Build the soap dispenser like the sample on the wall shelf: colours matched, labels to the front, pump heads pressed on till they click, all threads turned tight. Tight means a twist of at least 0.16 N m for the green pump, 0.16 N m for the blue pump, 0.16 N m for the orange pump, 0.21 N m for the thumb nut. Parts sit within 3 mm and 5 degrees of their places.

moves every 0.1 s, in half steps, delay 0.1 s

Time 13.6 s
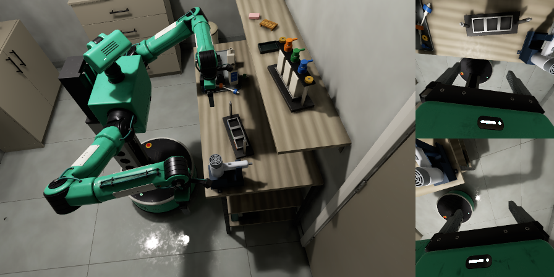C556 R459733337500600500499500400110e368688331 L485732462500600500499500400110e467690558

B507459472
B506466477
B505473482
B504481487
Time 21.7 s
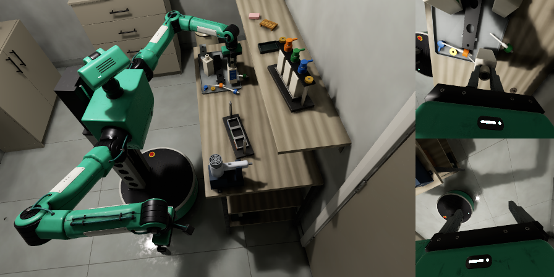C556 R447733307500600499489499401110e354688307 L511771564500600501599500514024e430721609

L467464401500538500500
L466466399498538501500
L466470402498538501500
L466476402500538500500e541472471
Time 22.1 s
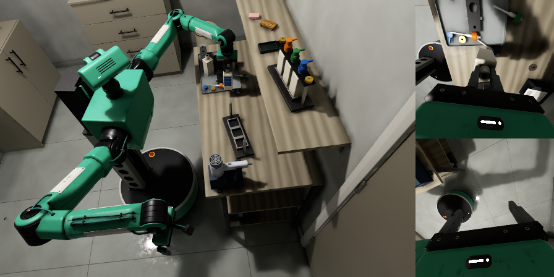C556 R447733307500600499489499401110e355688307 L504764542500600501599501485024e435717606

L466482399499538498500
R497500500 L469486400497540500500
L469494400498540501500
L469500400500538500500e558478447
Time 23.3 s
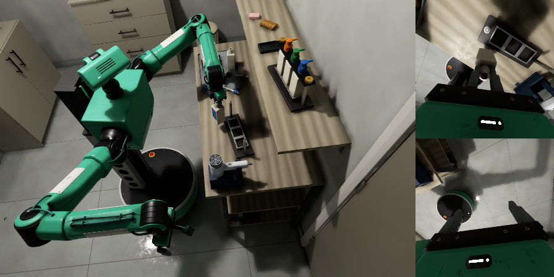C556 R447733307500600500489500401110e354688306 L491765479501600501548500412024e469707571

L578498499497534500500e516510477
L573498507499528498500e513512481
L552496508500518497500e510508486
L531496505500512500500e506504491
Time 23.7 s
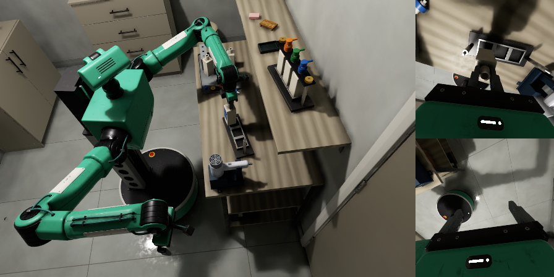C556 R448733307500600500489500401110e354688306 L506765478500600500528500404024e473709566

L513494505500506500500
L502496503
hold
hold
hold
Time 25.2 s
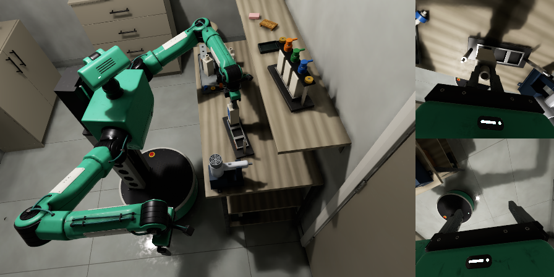C556 R447733307500600500489500401110e354688307 L510765479501600500523500403024e474709565

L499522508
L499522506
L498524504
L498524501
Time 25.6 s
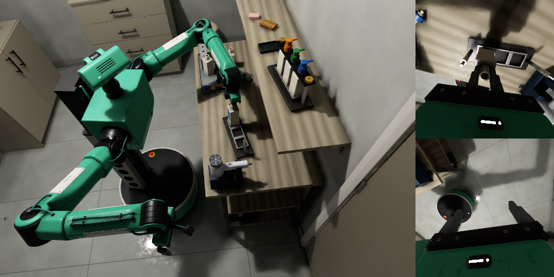C556 R447733307500600500489500401110e354688307 L510770480501600500523500403024e474712565

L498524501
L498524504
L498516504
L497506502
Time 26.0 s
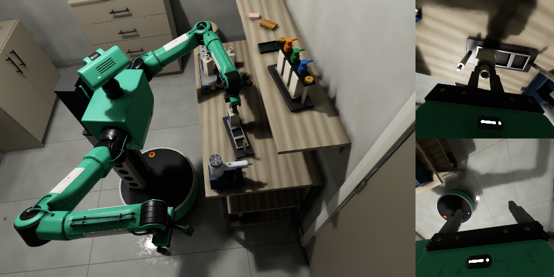C556 R447733307500600500489500401110e354688307 L510776480501600500523500403024e474714566

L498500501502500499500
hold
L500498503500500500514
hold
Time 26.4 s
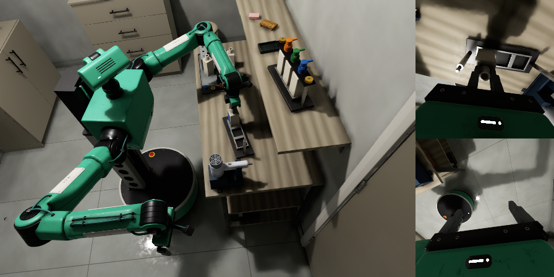C556 R447733307500600500489500401110e354688306 L510777480501600500523500403024e475715565

hold
hold
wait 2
L497480502
L497460502500496500500
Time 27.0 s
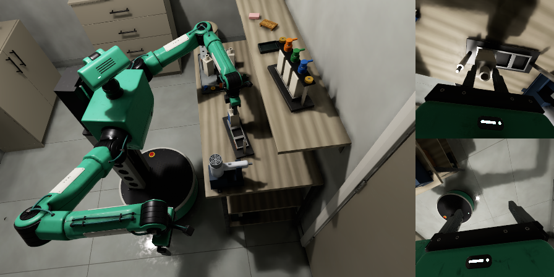C556 R447733307500600500489500401110e354688307 L510777480501600500523500403038e475715565

L497452507500480500500
L496456512500456500500e492474503
L495472518499428498500e488476511
L492492523500408500500e488484514
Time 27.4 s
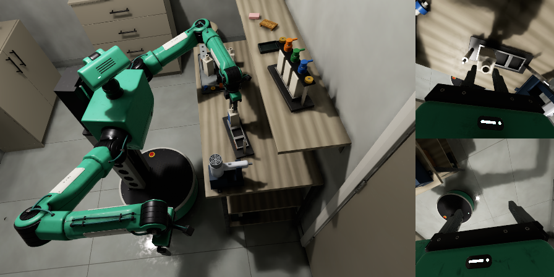C556 R447733307500600500489500401110e354688307 L510768481501600500539500408038e473710566

L492498523500400500500
L492498523500398500500
L490498524500396500500
L491500526500398500500e485488518
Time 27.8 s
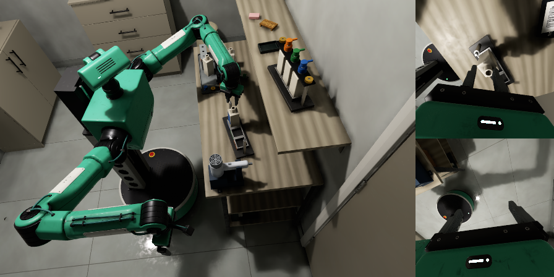C556 R447733307500600500489500401110e354688307 L508767485501600501591500458038e470707570

L490500534500406500500
L486498544500412500500
L481500557500424500500
L478498566500434500500
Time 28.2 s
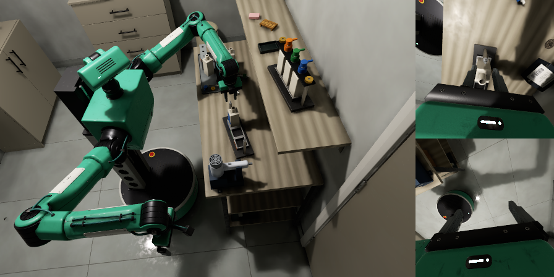C556 R447733307500600500489500401110e354688307 L506767492500600501596500529038e466706576

L474498582500446500500e449504560
L470500594500456500500e438508568
L467500603500464500500
L465500607500470500500
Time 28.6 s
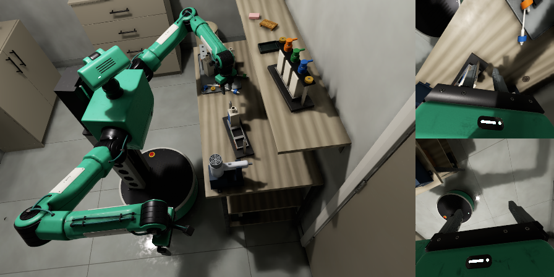C556 R447733307500600500489500401110e354688306 L501767510500600500575499566038e454707590

L466498609502474499500
L466500612502476499500
L466500612500476500500
L464498613501474502500
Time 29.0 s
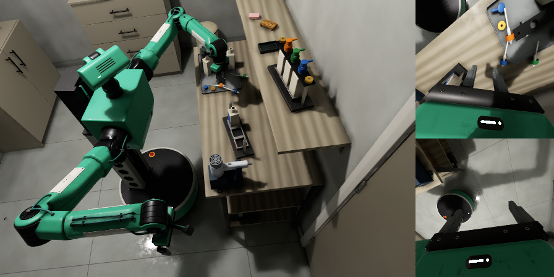C556 R447733307500600500489500401110e354688306 L494767534501600501559499581038e435715606

L466498612501474502500
L465500610500474500500
L466500609500474500500
L466500612501474502500
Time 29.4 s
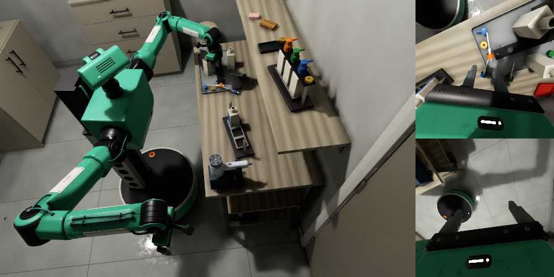C556 R447733307500600500489500401110e355688306 L486768558501600500541500591038e414725615

L467500611503474500500
L469500609502474499500e431542506
L469500599500478500500e445540502
L473500584500480500500
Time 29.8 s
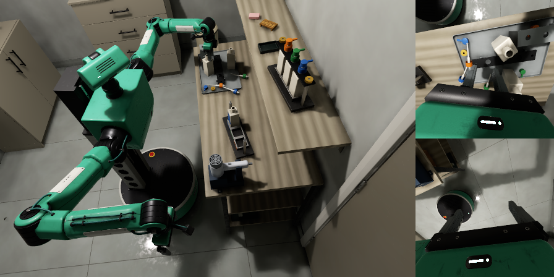C556 R447733307500600500489500401110e355688306 L479768583501600500522499598038e396734619

L482498559502486499500
L488500535503492500500
L495498513
L498498504
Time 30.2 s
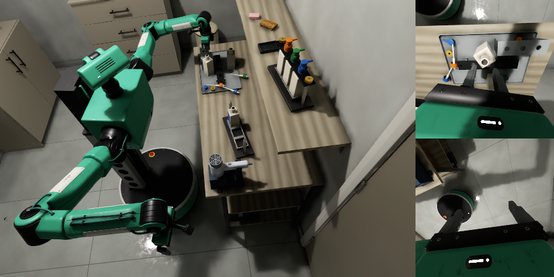C556 R447733307500600499489499401110e355688306 L475768597500600501511499599038e389739619

L497498500500500500500
L497498500
hold
hold
L500498497
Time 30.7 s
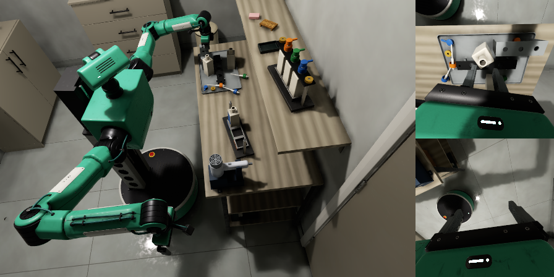C556 R447733307500600499489499401110e355688306 L475768597500600501510499599038e389740619

hold
hold
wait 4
L496502498500488500500
L493508497500474500500
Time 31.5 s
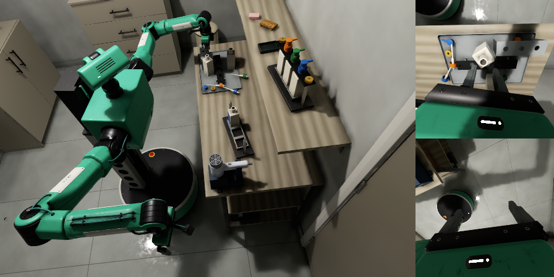C556 R447733307500600499489499401110e355688306 L475768597500600501511499599038e389739619

L491514497500462500500
L488518496500452500500
L489526495500460500500e492510499
L493532497500476500500
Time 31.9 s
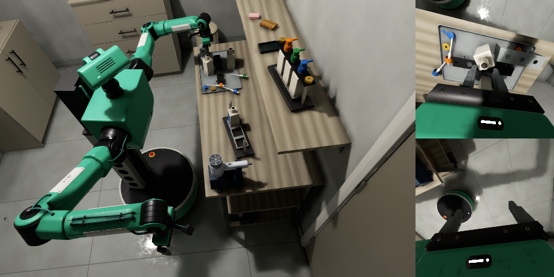C556 R447733307500600499489499401110e355688306 L473771596500600501483499599038e387740619

L497534500
L497532500
L497522500500500500500
L498512501500500500494
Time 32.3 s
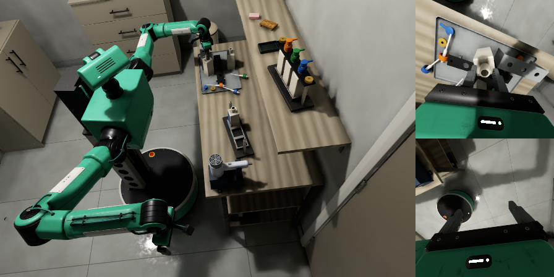C556 R447733307500600499489500401110e355688306 L473779596500600501472499596038e385741619

hold
L497500500500500500494
hold
L498498501500500500494
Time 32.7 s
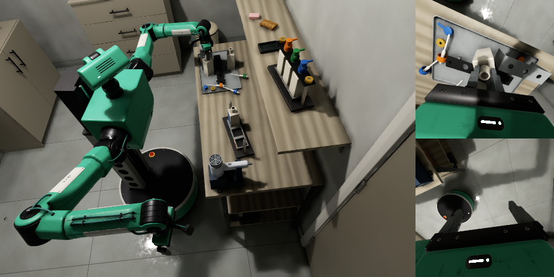C556 R447733307500600499489499401110e355688306 L473780596499600501472499596026e385741619

hold
hold
hold
L498482501500500497494
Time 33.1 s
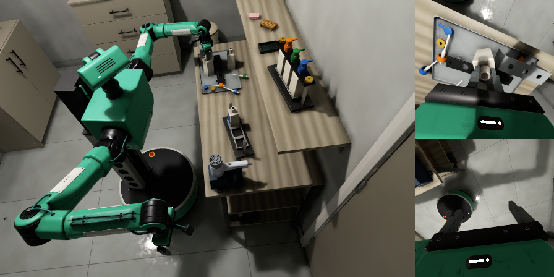C556 R447733307500600499489500401110e355688306 L473780596499600501472499596023e385741619

L500466497500502497500
L510448476500516500500
L523436452500532500500
L534436430500548500500
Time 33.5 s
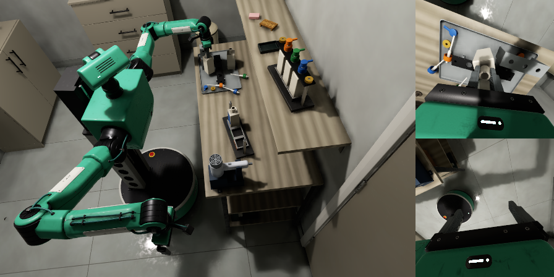C556 R447733307500600499489499401110e355688306 L474773593500600501480499598023e387740619

L543440414500562500500
L545440408500566500500
L545442408499566498500
L546444409499566498500e583438479
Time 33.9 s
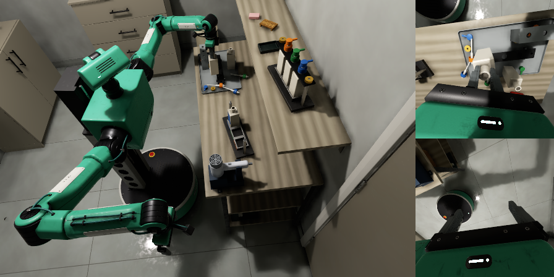C556 R448733307500600499489499401110e355688306 L484760574500600501526499597023e404730618

L545442408499566498500
L546442409500564497500
L545446408502566499500
L544448406500568500500
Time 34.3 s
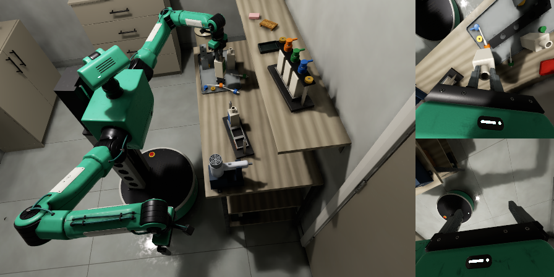C556 R447733307500600499489499401110e355688306 L495748553500600501570499571023e422717612

L543454404499566498500
L539462402499566498500e575452443
L537468399500568500500e575454436
L536472394500570500500e575460429
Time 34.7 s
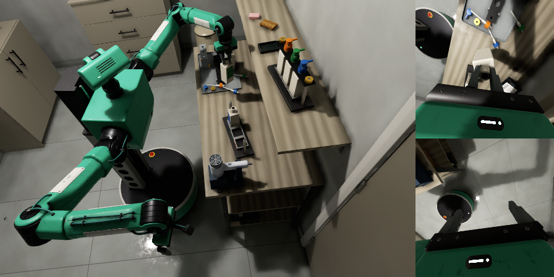C556 R447733307500600499489499401110e354688306 L504739532500600500596500527023e441705600

L535478393499572498500e572468425
L532482392499572498500e570476422
L532486392499570498500e568480416
L534486391499572498500
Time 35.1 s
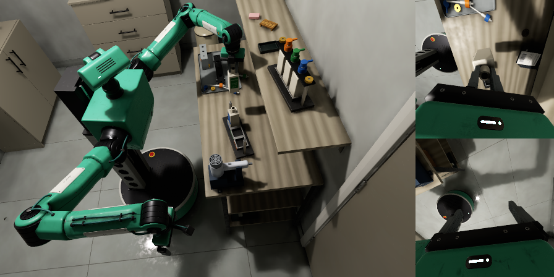C556 R447733307500600499489499401110e354688306 L511736510500600500598500479023e456698583

L532486392502570499500
L531486391502572499500
L529488395499570498500
L522500406499566498500e539504417
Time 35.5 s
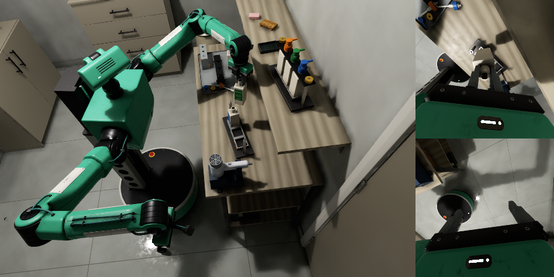C556 R447733307500600499489500401110e354688307 L519733485500600501572500431023e470695562

L514516422499562498500e531506429
L499538440500558500500e524520451
L489558456500554500500e521532471
L477578474500546500500e515540494
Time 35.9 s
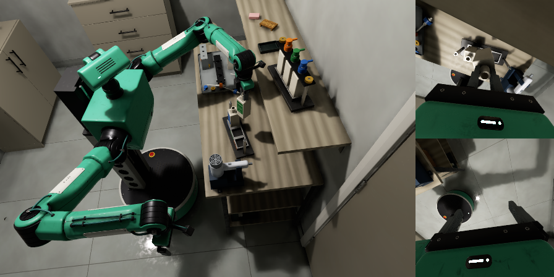C556 R447733307500600500489500401110e354688307 L522739465501600500527500404023e477697547

L466590490500542500500e511544509
L463590499500536500500
L468580500500530500500
L477554502500520500500
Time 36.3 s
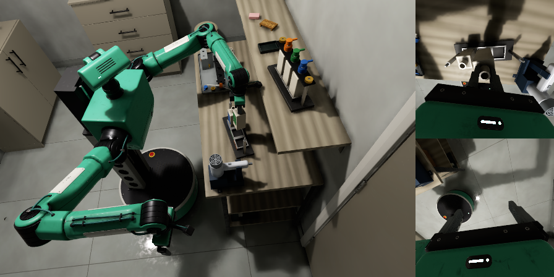C556 R447733307500600500489500401110e354688307 L516759462501600500496500400023e480707548

L484530501500512500500
L491512501
hold
hold
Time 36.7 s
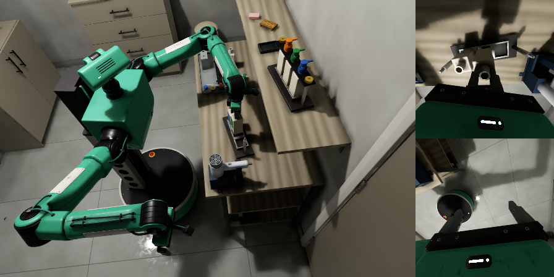C556 R447733307500600500489500401110e354688307 L513766462501600500488500401023e481711550

hold
hold
L498496504
hold
L498494504
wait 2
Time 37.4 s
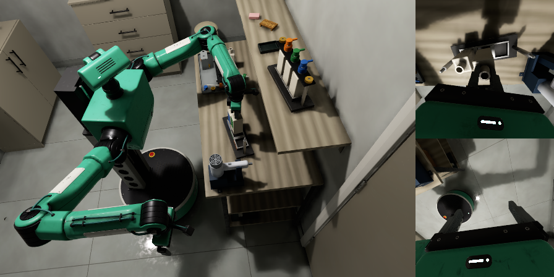C556 R447733307500600500489500401110e354688307 L513766463501600500489500401023e481711550

hold
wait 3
L500508503
L501518502498500501500
L501524502
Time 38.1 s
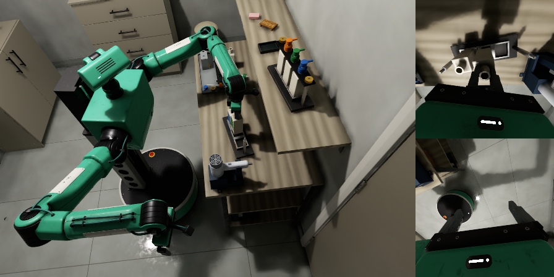C556 R447733307500600500489500401110e354688307 L513767463501600500489500401023e481712550

L501522502
L500522503
L498522501
L498522501
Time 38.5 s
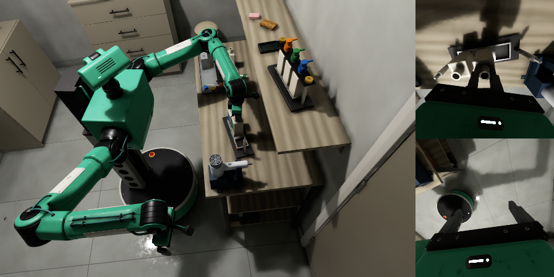C556 R447733307500600500489500401110e354688307 L514773463501600499489500401023e481715550

L498520501
L498512504
hold
L497500502501500502500
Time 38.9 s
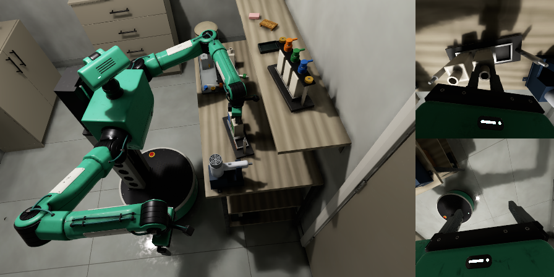C556 R447733307500600500489500401110e354688307 L514777462501600499489499401023e482717550

hold
hold
L500502503500500500515
hold
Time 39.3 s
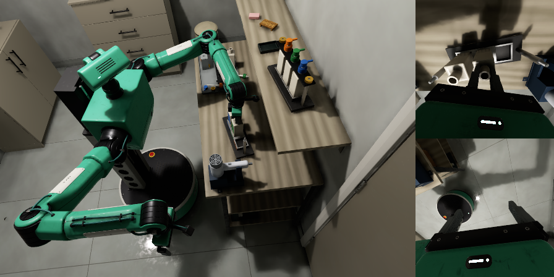C556 R447733307500600500489500401110e354688306 L514777462501600500489500401023e482717550

hold
hold
L497496502
hold
hold
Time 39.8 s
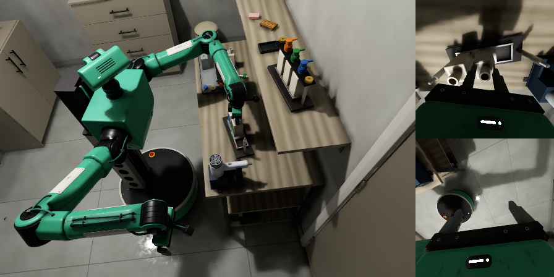C556 R447733307500600500489500401110e354688307 L514777463501600500489500401038e482717550

hold
L498482501
L498462504500496500500e496476501
L498450514500480500500
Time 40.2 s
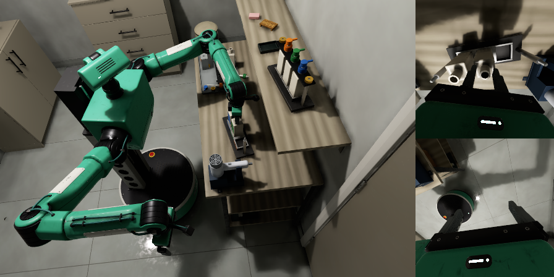C556 R447733307500600500489500401110e354688307 L514775463500600500489500401038e482717550

L495450528500460500500
L490464546498434501500
L487480562498410501500
L486488568500400500500
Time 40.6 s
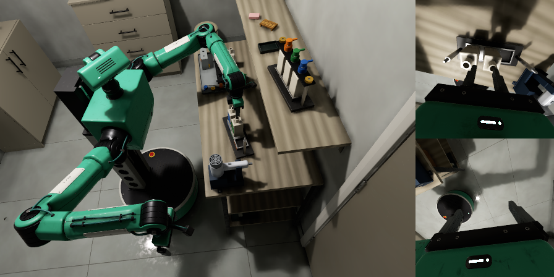C556 R447733307500600500489500401110e354688307 L513766470500600500528500404038e479711555

L486488568500400500500e469482553
L485488566500398500500
L487486565500400500500
L486488568500400500500
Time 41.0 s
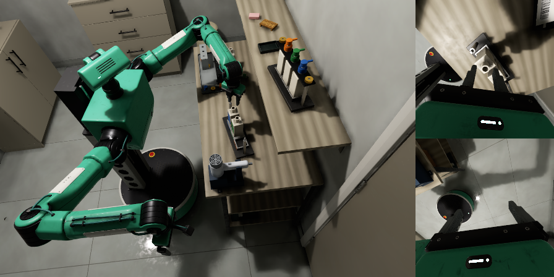C556 R447733307500600500489500401110e354688307 L510764484501600499587499451038e472708568

L486490568500400500500
L486490568500398500500e462488546
L487488565501400502500e462488544
L487486565500398503500e460496545
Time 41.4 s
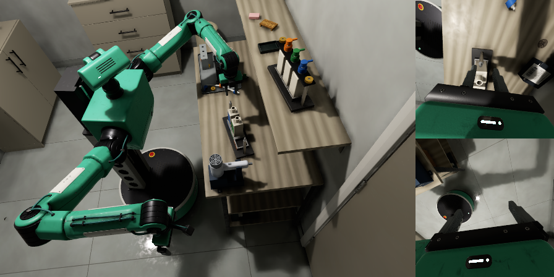C556 R447733307500600500489500401110e354688306 L508762499501600500597499526038e463706579

L487488565500400500500e459498543
L486488568500400500500e457498543
L486488568500400500500e457500540
L488488567500398500500e457502537
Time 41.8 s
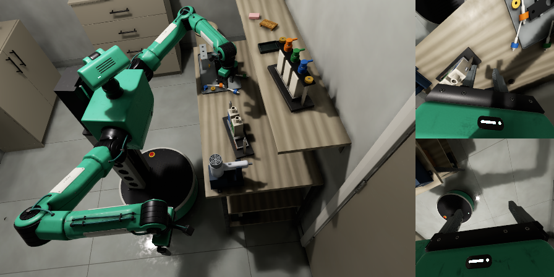C556 R447733307500600500489500401110e354688306 L505759514501600500552500586038e454705589

L487490565501400502500e460504533
L485490566501400502500e458508534
L486488568500402500500e457508533
L490490570500408500500
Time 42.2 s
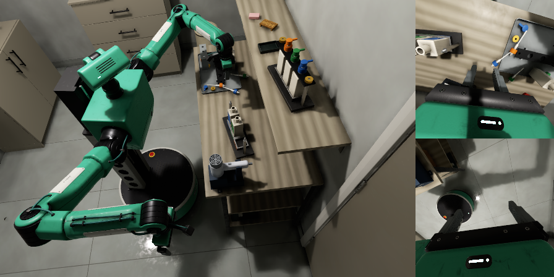C556 R447733307500600500489500401110e354688306 L502757528501600500478500598038e444707598

L494494575501418502500
L498500582501430502500
L500504588500444500500
L505508594500458500500
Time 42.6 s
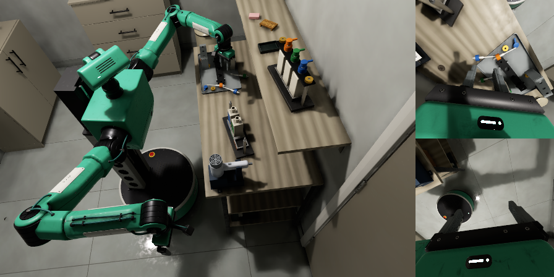C556 R447733307500600500489500401110e354688306 L502757545500600500427500569038e434710605

L508512599500468500500
L513516603502480499500e464518518
L518518609502488499500
L517518608500492500500
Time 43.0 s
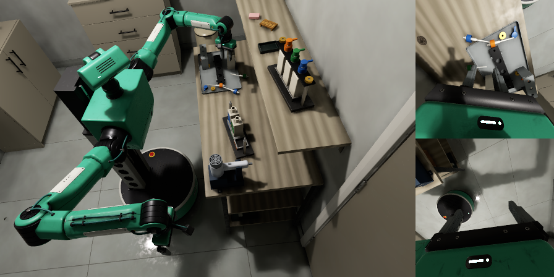C556 R447733307500600500489500401110e355688306 L504760567500600500414500552038e424716611

L516520611500492500500
L518518609502492499500
L517518608502492499500
L515516595502494499500
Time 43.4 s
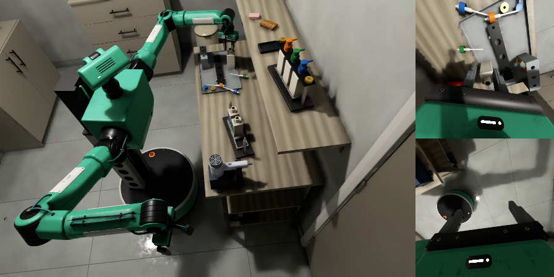C556 R447733307500600499489500401110e355688306 L508764592500600499411500546038e419721613

L513514581502494499500
L509508555502496499500e503492498
L505504535
L500498514
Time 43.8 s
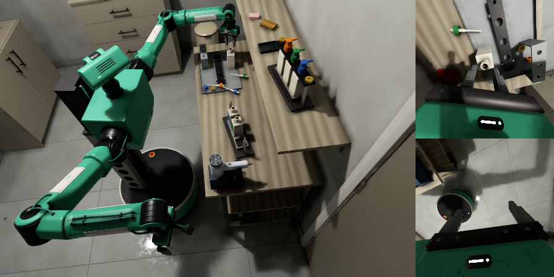C556 R447733307500600499489499401110e355688306 L511767607500600500409500542038e419722614

hold
L499498498
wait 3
L499498498
L498498497
